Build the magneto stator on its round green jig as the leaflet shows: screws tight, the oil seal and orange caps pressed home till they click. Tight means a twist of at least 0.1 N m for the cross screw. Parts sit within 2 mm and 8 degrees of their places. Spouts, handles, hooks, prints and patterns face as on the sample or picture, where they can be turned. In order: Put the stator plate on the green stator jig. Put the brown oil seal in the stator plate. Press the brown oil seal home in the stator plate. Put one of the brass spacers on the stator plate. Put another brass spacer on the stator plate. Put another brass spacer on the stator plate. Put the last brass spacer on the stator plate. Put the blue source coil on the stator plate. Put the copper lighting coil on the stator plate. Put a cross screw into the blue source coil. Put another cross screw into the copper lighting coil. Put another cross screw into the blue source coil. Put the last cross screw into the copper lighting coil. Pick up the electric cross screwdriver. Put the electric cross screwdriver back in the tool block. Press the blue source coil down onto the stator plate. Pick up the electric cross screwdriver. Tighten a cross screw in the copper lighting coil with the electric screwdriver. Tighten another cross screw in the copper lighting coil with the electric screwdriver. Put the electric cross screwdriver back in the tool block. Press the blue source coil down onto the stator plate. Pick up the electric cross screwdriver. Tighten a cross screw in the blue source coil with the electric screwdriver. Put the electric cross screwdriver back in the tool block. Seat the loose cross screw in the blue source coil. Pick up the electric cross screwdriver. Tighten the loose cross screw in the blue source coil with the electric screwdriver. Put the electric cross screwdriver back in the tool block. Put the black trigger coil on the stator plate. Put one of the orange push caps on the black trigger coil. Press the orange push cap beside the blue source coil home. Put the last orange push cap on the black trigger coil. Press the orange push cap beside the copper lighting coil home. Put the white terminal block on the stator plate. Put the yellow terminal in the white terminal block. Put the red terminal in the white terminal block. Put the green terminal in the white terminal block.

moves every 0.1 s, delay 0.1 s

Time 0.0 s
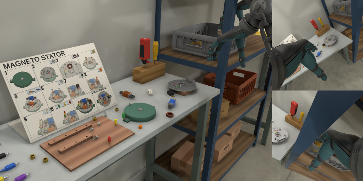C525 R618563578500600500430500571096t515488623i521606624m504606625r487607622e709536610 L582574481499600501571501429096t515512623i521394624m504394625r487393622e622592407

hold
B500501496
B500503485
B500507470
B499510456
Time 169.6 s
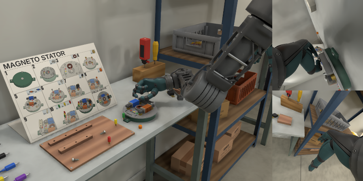C525 R634591517500600500474500597096t515488623i521606624m504606625r487607622e725529525 L498619494435525429574500433006t517469606i518438608m507457570r490459562e548581425

L500503500r500501503
L500503500m500500502r500500502
L500502500
Lr500500501
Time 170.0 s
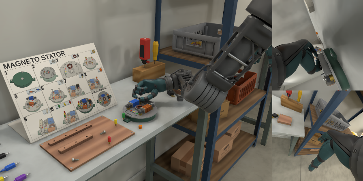C525 R634591517500600500474500597096t515488623i521606624m504606625r487607622e725529525 L498621494435525428574500433006t517468607i518438608m507457573r490460565e548581426

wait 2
Lt500495500i500505500
hold
Li500505500
Lt500503500i500505500
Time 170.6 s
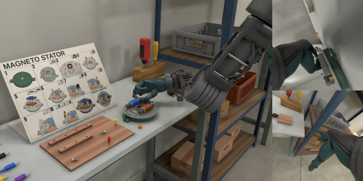C525 R634591517500600500474500597096t515488623i521606624m504606625r487607622e725529525 L498621494435525429574500433000t517465607i518442608m507457574r490460566e548581426

Lt500501499i500502499
Lt501497497i501504497m500500498r500500498
Lt501493496i501506496m500500497r500500497
Lm500500497
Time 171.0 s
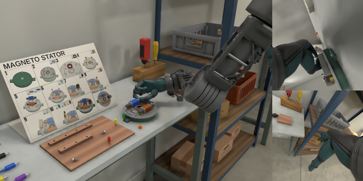C525 R634591517500600500474500597096t515488623i521606624m504606625r487607622e725529525 L498621494435525429574500433000t518465605i519444607m507457572r490460564e548581426

Lt500494497i501507497m500500497r500500497
Lm500500497r500500497
Lm500500497
Lm500500497r500500497
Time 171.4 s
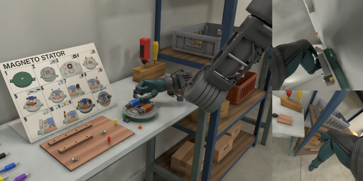C525 R634591517500600500474500597096t515488623i521606624m504606625r487607622e725529525 L498621494435525429574500433000t518464605i519444607m507457568r490460561e548581426

Lt501494498m500500497
Lm500500497r500499497
hold
Lm500499498
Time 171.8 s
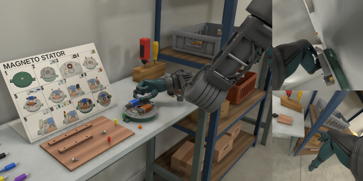C525 R634591517500600500474500597096t515488623i521606624m504606625r487607622e725529525 L498621494435525429574500433000t518464605i519444607m507457565r490459557e548581426

Lr500499499
hold
hold
Lm500499499r500499499
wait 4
L500499499
L500498499
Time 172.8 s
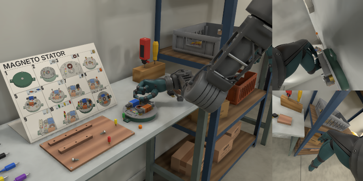C525 R634591517500600500474500597096t515488623i521606624m504606625r487607622e725529525 L498621494435525429574500432000t518464605i519444607m507455563r490457556e548581426

hold
L499498499
hold
hold
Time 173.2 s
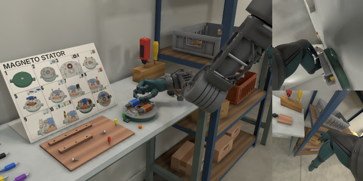C525 R634591517500600500474500597096t515488623i521606624m504606625r487607622e725529525 L498620494435525429574500433000t518464605i519444607m507455563r490457556e548581426

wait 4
Lt500497499i501504498
Lt500501500i500501500
Lt500502500i500498500
Lt500504501i499496500
Lt500506500i499493499m500501503r500501502
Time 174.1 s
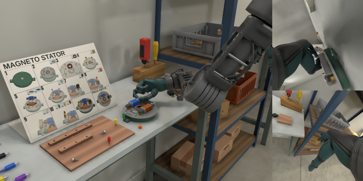C525 R634591517500600500474500597096t515488623i521606624m504606625r487607622e725529525 L498620494435525428574501433003t518466606i518442608m507455563r490457556e548581425

Lt499505501i499493500m500501506r500501505
Lt499501500i499496500r500501506
Li500499500m500500506r500501506
Lt500499500i500501500m499500505r500501505
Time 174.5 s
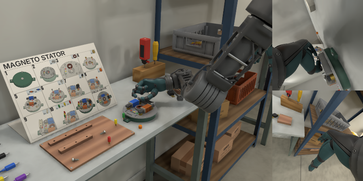C525 R634591517500600500474500597096t515488623i521606624m504606625r487607622e725529525 L498620494435525429574500433009t517470606i518436607m507456569r490459562e548581425

Lm499501505r500501504
L500494500
L500484500m500500502
L500481500502500497500
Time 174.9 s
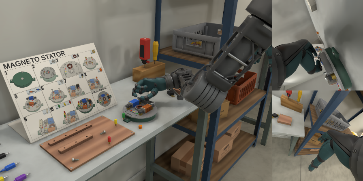C525 R634591517500600500474500597096t515488623i521606624m504606625r487607622e725529525 L498617494434525429574500432008t518470606i518436608m506457574r490460566e547581425

L500487500508499492500
L500493500512499489500
L500496500513500488500
L499497500513500488500
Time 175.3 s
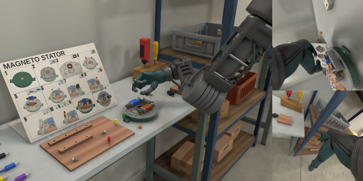C525 R634591517500600500474500597096t515488623i521606624m504606625r487607622e725529525 L498613494440544433574500433008t518470606i518436608m506457574r490460566e546580420

L499497499513499488500
L500497499513499488500
L500498500513500488500
L499498499513500488500
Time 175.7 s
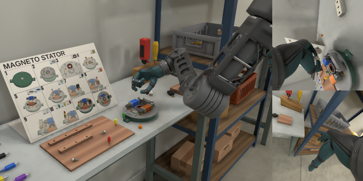C525 R634591517500600500474500597096t515488623i521606624m504606625r487607622e725529525 L498613494450566444574500433008t518470606i518436608m506457574r490460566e546581414

L499498499513500488500
L499498499514500488500e501499485
L499498499514499489500
L499498499513499489500
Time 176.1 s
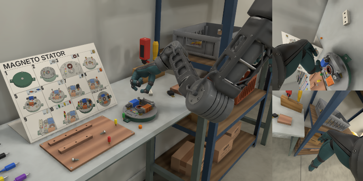C525 R634591517500600500474500597096t515488623i521606624m504606625r487607622e725529525 L498613495463583459575500433008t518470606i518436608m506457574r490460566e547580408

L499499499513500488500
L499499499513500488500
L499500499513500488500
L499502499513500489500
